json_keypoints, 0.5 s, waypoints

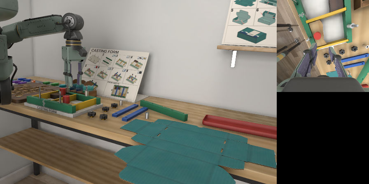R 539 -65 990, 1 -1 -100, 96 -29 1, 37. Base. Camera -202 -747 1173, 87 44 -22, 46 -89 6
{"arm": {"points": [537.5, -64.2, 1109.9, 511.3, -56.7, 989.6, 565.8, -73.2, 990.2]}, "base": [0.0, 0.0, 0.000]}

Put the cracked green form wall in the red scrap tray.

{"arm": {"points": [497.3, 42.5, 1103.7, 468.9, 42.4, 983.7, 525.7, 41.4, 983.7]}, "base": [0.0, 0.1, 0.000]}
